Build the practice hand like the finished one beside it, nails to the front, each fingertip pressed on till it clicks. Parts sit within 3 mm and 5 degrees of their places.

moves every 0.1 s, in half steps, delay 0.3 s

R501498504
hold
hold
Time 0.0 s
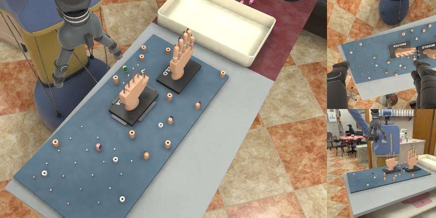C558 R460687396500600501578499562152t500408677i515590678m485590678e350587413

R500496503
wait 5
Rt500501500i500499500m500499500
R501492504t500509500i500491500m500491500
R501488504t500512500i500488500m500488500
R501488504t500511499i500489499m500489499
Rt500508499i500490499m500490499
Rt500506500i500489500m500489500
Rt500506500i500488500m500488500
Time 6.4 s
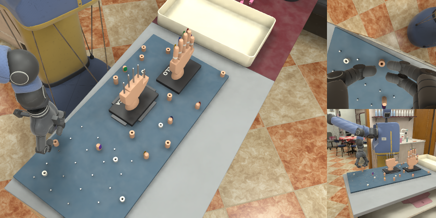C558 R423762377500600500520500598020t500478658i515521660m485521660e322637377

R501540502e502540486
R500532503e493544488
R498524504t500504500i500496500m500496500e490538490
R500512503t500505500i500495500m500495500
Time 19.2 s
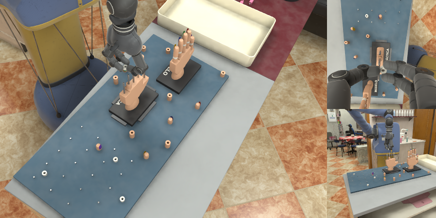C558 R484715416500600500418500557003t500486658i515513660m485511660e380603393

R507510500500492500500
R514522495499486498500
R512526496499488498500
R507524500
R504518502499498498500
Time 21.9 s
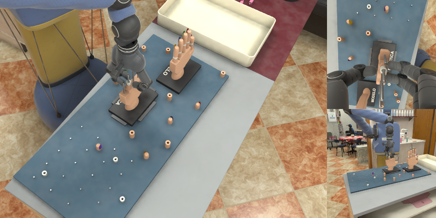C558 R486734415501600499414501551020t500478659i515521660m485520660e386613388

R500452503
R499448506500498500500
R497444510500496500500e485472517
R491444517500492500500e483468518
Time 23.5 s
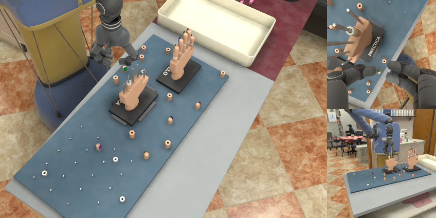C558 R472737438499600500401500517021t500477659i515521660m485521660e384608391

R498558517500506500500e526542485
R498538511
R498516507
hold
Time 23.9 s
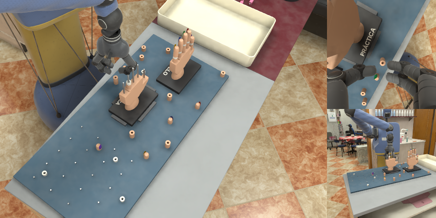C558 R471757444499600500402499522021t500477659i515521660m485521660e395621386

hold
hold
hold
hold
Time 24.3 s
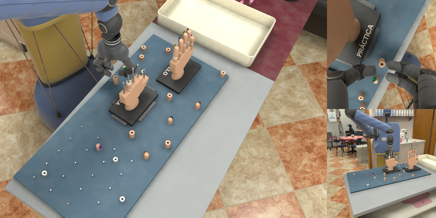C558 R470759444500600500403499522021t500477659i515521660m485521660e396623385

R502498503
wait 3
R498510501499502498500
R500522500
R500532500
R501534502
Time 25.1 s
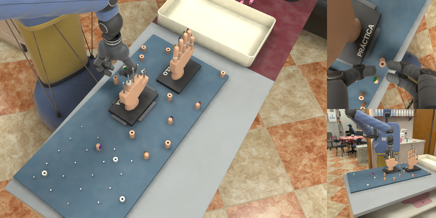C558 R471759444499600500402499522021t500477659i515521660m485521660e396623385

R500528503
R500518503t500505500i500496500m500496500
R500510503i500495500m500495500
Rt500505500m500495500
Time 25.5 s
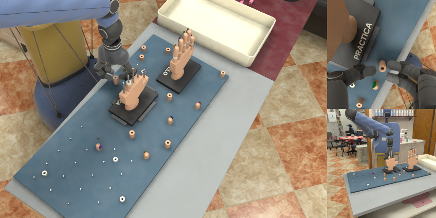C558 R471767444500600500403500523021t500477659i515521660m485521660e399629383

R500500503t500503500i500495500m500495500
Rt500503500i500495500m500495500
Rt500503500i500495500m500495500
Rt500499500i500495500m500500499
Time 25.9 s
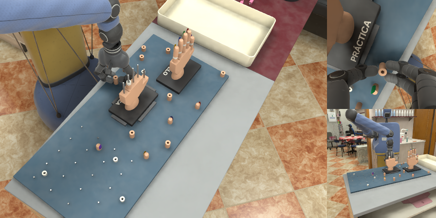C558 R471769444500600500403500523013t500482659i515517660m485517660e399630383

Rt500500499i500500499m500499499
Rt500503498i500499499m500498499
R501494502t500502498i500501499m500498499
R501480502t500502499i500499500e492484503
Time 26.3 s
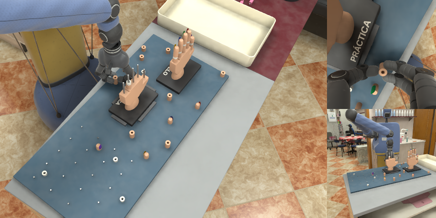C558 R470769444500600500403500523007t500483659i515512660m485514660e399630383

R501460502
R503436500500502500500
R505416496
R508402491498502501500t500502499i500498499m500498499e460442520
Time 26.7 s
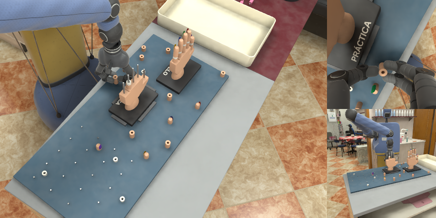C558 R471767443500600500403500523007t500484658i515513660m485513660e399628383

R512398489498504501500e460440523
R515398486500506500500t500503499m500497499e460446523
R515400481500510500500e461450522
R521402474501516502500e466458521
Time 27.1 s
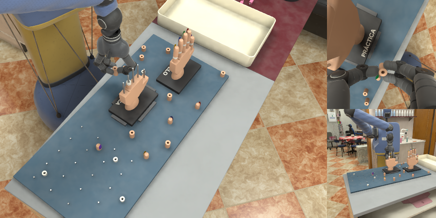C558 R472748442500600499403501525007t500484658i515513660m485513660e389614388

R526408468501524502500e475466519
R531420459498530501500e485474517
R538428454498534501500e497478515
R541440451500534500500e507484512
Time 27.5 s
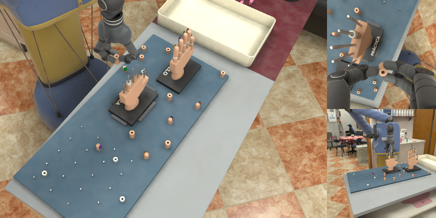C558 R475729437501600500405501532006t500484658i515513660m485513660e383606392

R540448454500532500500e511486512
R532466466497524500500e513478520
R521478479497516500500e509470528
R511486492e505478519
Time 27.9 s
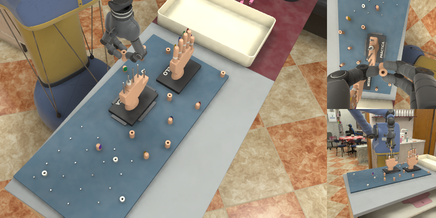C558 R483713427500600500416500554006t500484658i515513660m485513660e382600396

hold
hold
hold
R501498502
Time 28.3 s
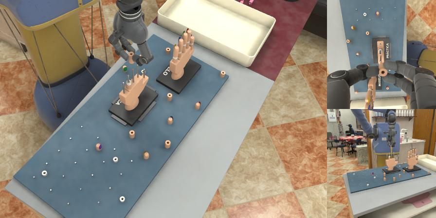C558 R488708421500600500424500565006t500484658i515513660m485513660e383594401

R501500502
R503512500501498502500
R504524499502496503500
R506528498502496503500
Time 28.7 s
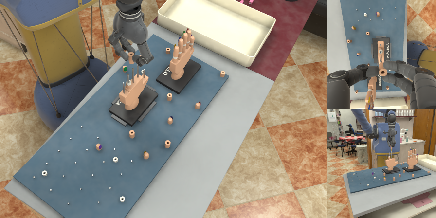C558 R488708421500600500424500564006t500484658i515513660m485513660e383595401

R504524499
R501518502i500497498
R500516503
R500522503
